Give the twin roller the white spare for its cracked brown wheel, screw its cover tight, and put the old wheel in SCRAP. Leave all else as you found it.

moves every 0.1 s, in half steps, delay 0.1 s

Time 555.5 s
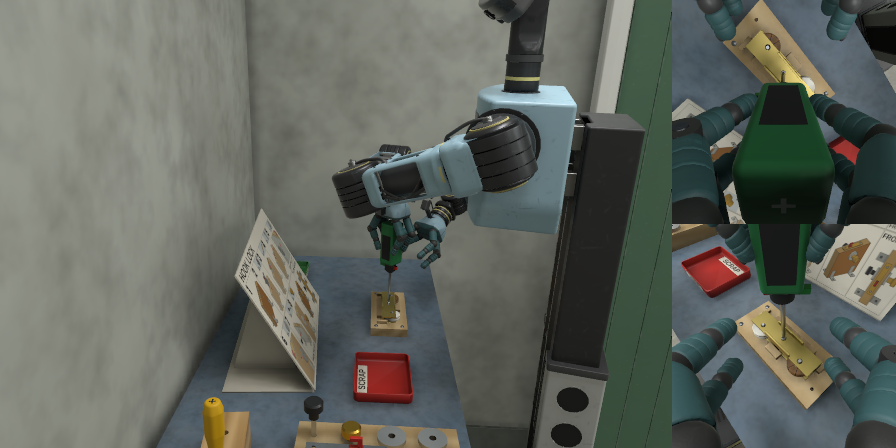C520 R550641580438550439430500571070t519457631i519543631m481543631r481457631e651588586 L536629565500600500570500428035t519525630i519474630m481475630r481524630e513572492

L499508498i501538481m501536482r501465483
Li501538481m501536482r501465483
Li501538481m501536482r502465483
L501506496i501538481m502536482r502465483
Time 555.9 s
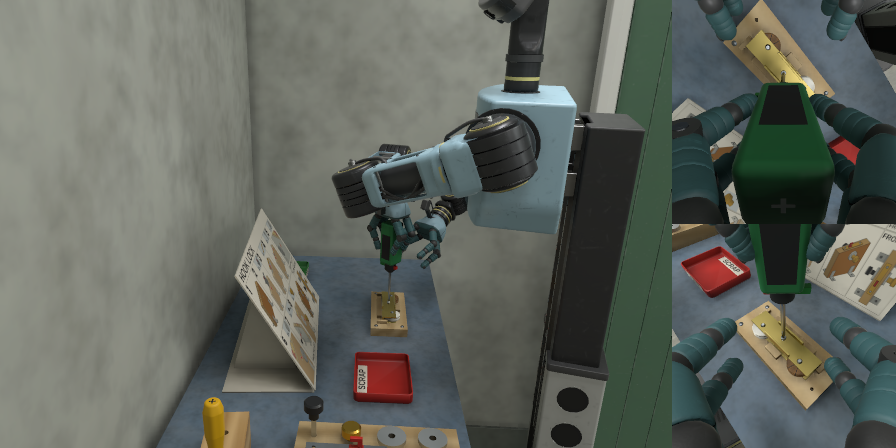C520 R550641580438550439430500571070t519457631i519543631m481543631r481457631e651588586 L536629565500600500570500428035t519525630i519474630m481475630r481524630e513572492

Li501538481m502536482r502465483
L499508498i502538481m502536482r502465483
L499508498i502538481m502536482r502465483
Li502538481m502536482r502465483
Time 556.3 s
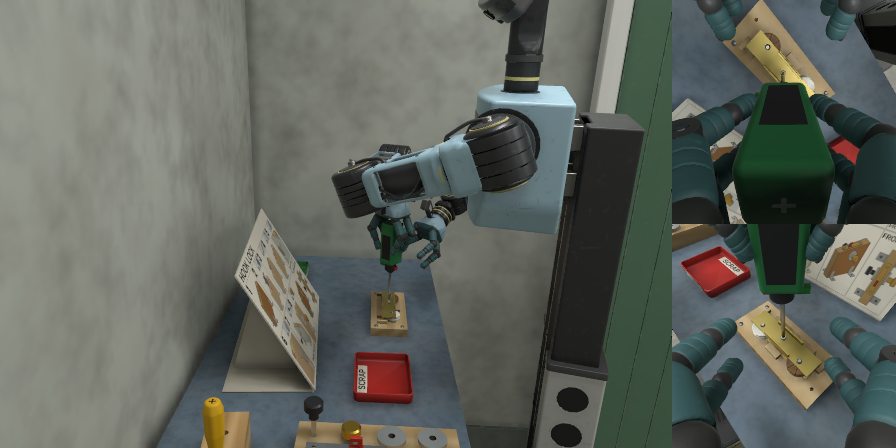C520 R550641580438550439430500571070t519457631i519543631m481543631r481457631e651588586 L536629565500600500570500428035t519525630i519474630m481475630r481524630e513572492

Li502538481m502536482r502465483
Li502538481m502536482r502465483
Li502538481m502536482r502465483
Li502538481m502536482r502465483
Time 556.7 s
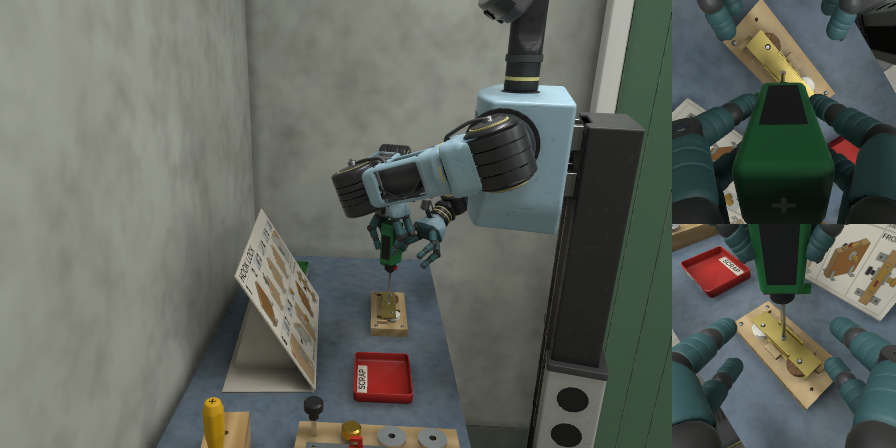C520 R550641580438550439430500571070t519457631i519543631m481543631r481457631e651588586 L536629565500600500570500428035t519525630i519474630m481475630r481524630e513572492

Li502538481m502536482r502465483
Li502538481m502536482r502465483
L501508498i502538481m502536482r502465483
Li502538481m502536482r502465483
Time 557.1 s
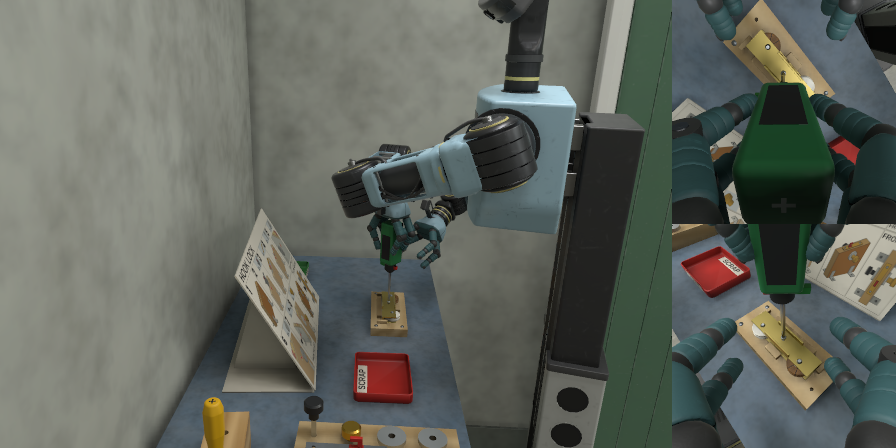C520 R550641580438550439430500571070t519457631i519543631m481543631r481457631e651588586 L536629565500600500570500428035t519525630i519474630m481475630r481524630e513572492

Li502538481m502536482r502465483
Li502538481m502536482r502465483
Li502538481m502536482r502465483
Li502538481m502536482r502465483
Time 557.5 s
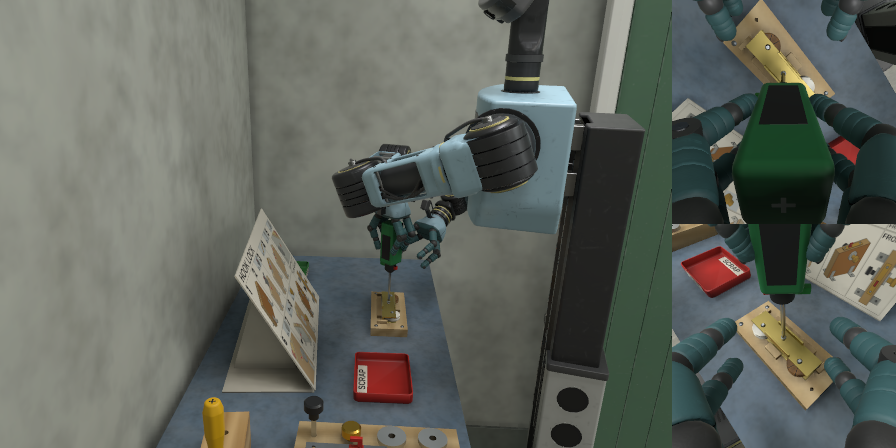C520 R550641580438550439430500571070t519457631i519543631m481543631r481457631e651588586 L536629565500600500570500428035t519525630i519474630m481475630r481524630e514572492

L499506496i502538481m502536482r502465483
Li502538481m502536482r502465483
Li502538481m502536482r502465483
L501508498i502538481m502536482r502465483
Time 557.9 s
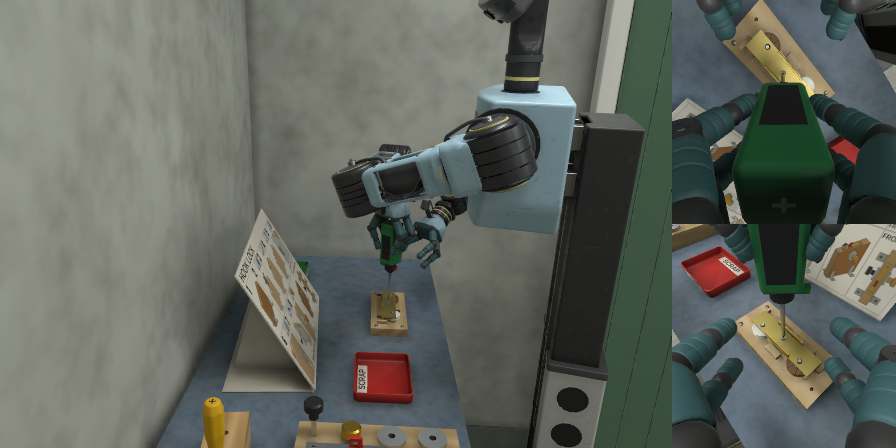C520 R550641580438550439430500571070t519457631i519543631m481543631r481457631e651588586 L536629565500600500570500428035t519525630i519474630m481475630r481524630e513572492

Li502538481m502536482r502465483
Li502538481m502536482r502465483
Li502538481m502536482r502465483
Lt499478493i502538481m502536482r502465483
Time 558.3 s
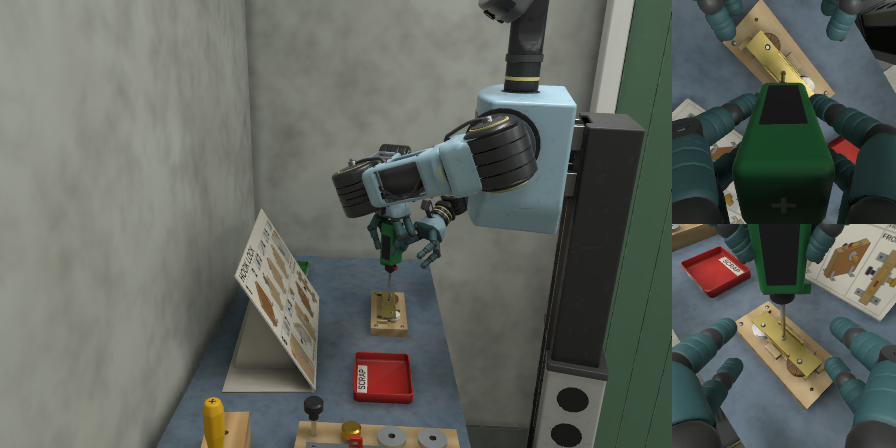C520 R550641580438550439430500571070t519457631i519543631m481543631r481457631e651588586 L536629565500600500570500428035t519525630i519474630m481475630r481524630e513572492

Li502538481m502536482r502465483
Li502538481m502536482r502465483
Li502538481m502536482r502465483
Li502538481m502536482r502465483
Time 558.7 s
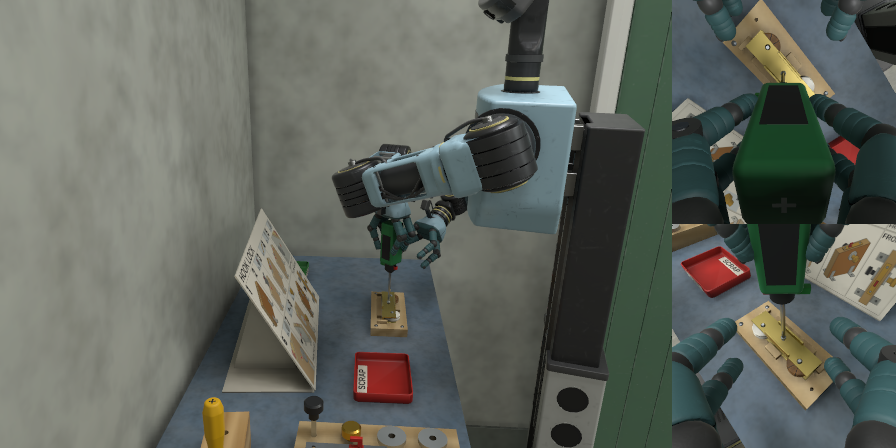C520 R550641580438550439430500571070t519457631i519543631m481543631r481457631e651588586 L536629565500600500570500428035t519525630i519474630m481475630r481524630e513572492

Li502538481m502536482r502465483
Li502538481m502536482r502465483
Li502538481m502536482r502465483
Li502538481m502536482r502465483
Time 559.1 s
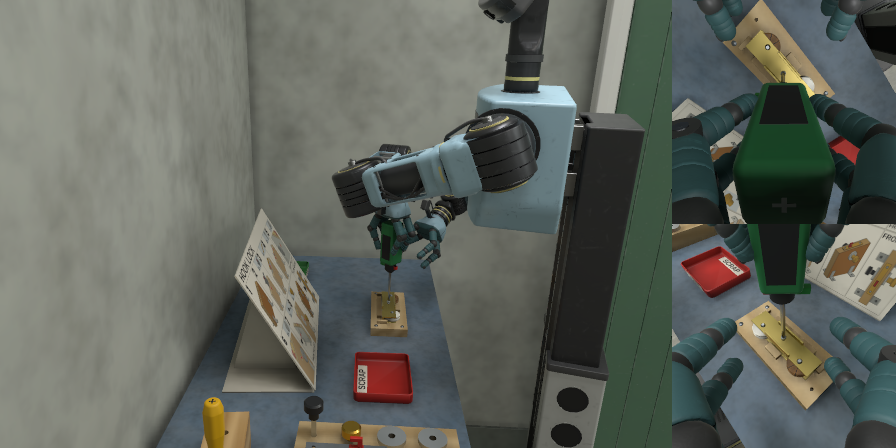C520 R550641580438550439430500571070t519457631i519543631m481543631r481457631e651588586 L536629565500600500570500428035t519525630i519474630m481475630r481524630e513572492

Li502538481m502536482r502465483
Li502538481m502536482r502465483
Li502538481m502536482r502465483
L499506498i502538481m502536482r502465483
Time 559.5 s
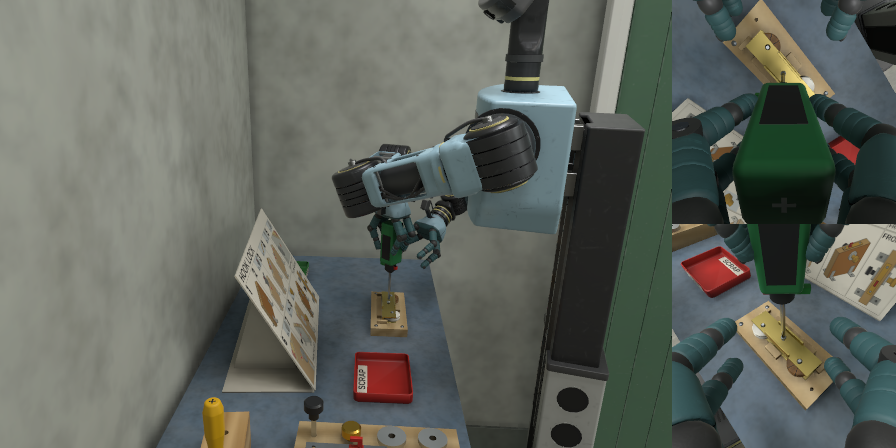C520 R550641580438550439430500571070t519457631i519543631m481543631r481457631e651588586 L536629565500600500570500428035t519525630i519474630m481475630r481524630e513572492

Li502538481m502536482r502465483
L499508498i502538481m502536482r502465483
Li502538481m502536482r502465483
L501508496499500502500i502538481m502536482r502465483
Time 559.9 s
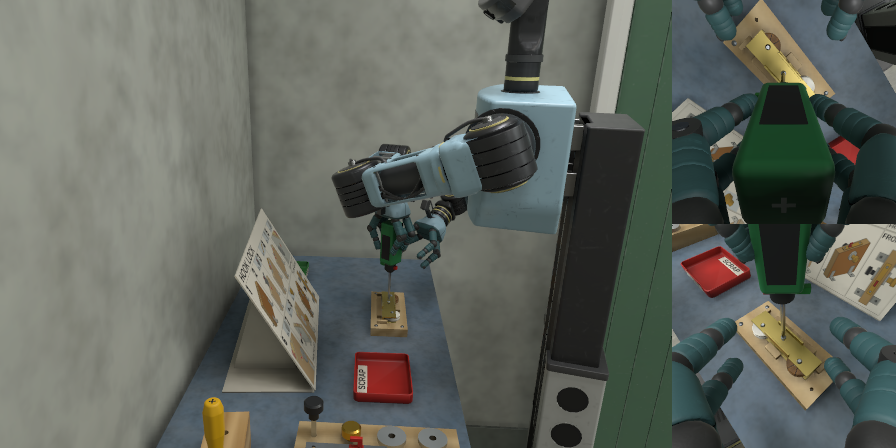C520 R550641580438550439430500571070t519457631i519543631m481543631r481457631e651588586 L536629565500600500570500428035t519525630i519474630m481475630r481524630e513572492

Li502538481m502536482r502465483
Li502538481m502536482r502465483
L499506498i502538481m502536482r502465483
Li502538481m502536482r502465483
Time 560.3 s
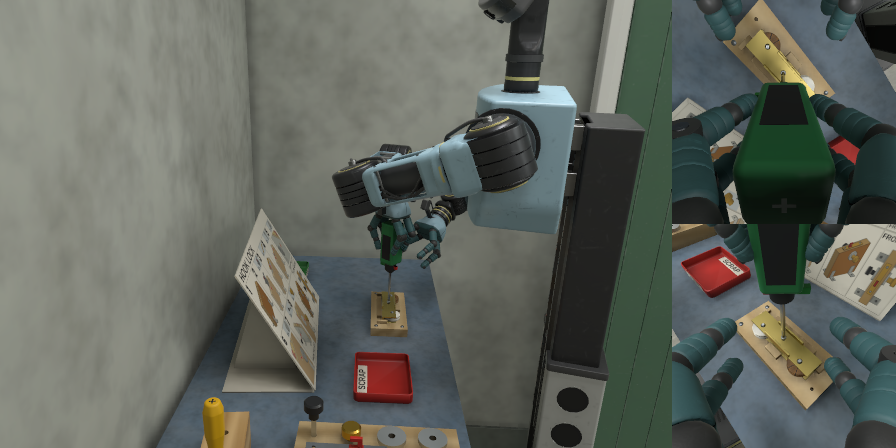C520 R550641580438550439430500571070t519457631i519543631m481543631r481457631e651588586 L536629565499600500570500428035t519525630i519474630m481475630r481524630e514572492

Li502538481m502536482r502465483
Li502538481m502536482r502465483
Li502538481m502536482r502465483
Li502538481m502536482r502465483
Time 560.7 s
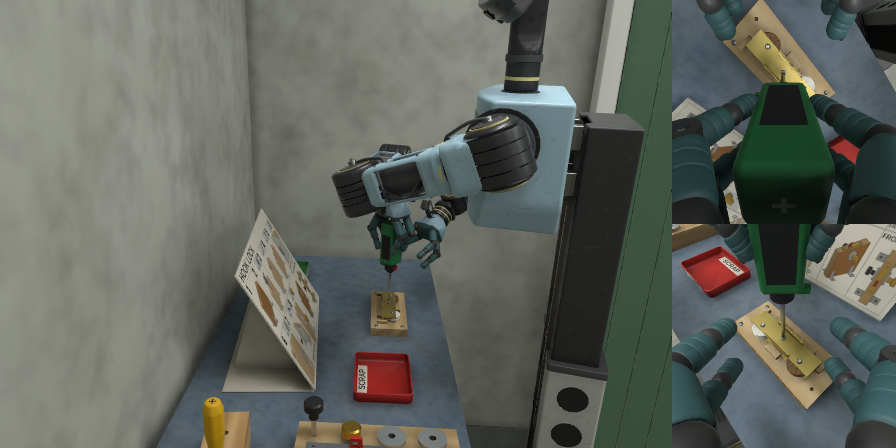C520 R550641580438550439430500571070t519457631i519543631m481543631r481457631e651588586 L536629565500600500569500428035t519525630i519474630m481475630r481524630e513572492

Li502538481m502536482r502465483
Li502538481m502536482r502465483
Li502538481m502536482r502465483
Li502538481m502536482r502465483
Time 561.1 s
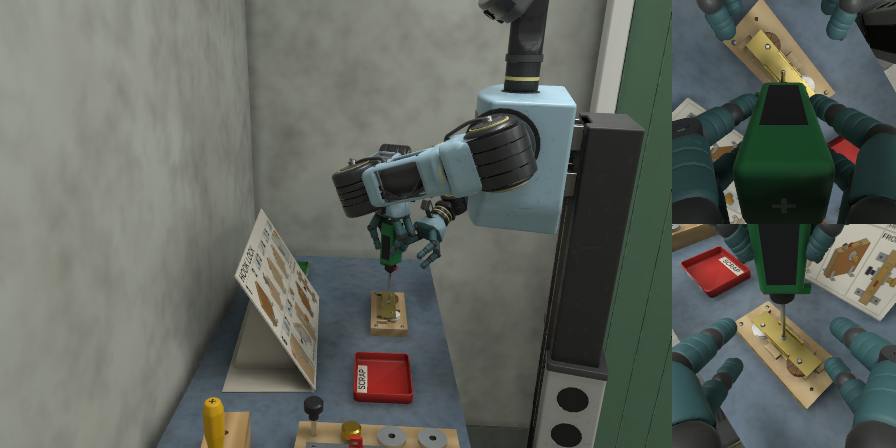C520 R550641580438550439430500571070t519457631i519543631m481543631r481457631e651588586 L536629565500600500570500428035t519525630i519474630m481475630r481524630e513572492

Li502538481m502536482r502465483
Li502538481m502536482r502465483
Li502538481m502536482r502465483
Li502538481m502536482r502465483
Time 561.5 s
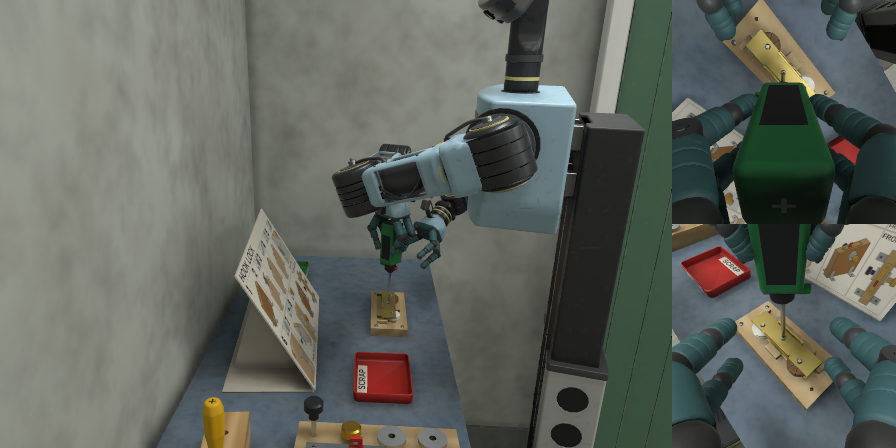C520 R550641580438550439430500571070t519457631i519543631m481543631r481457631e651588586 L536629565500600500570500428035t519525630i519474630m481475630r481524630e513572492

Li502538481m502536482r502465483
Li502538481m502536482r502465483
Li502538481m502536482r502465483
Li502538481m502536482r502465483
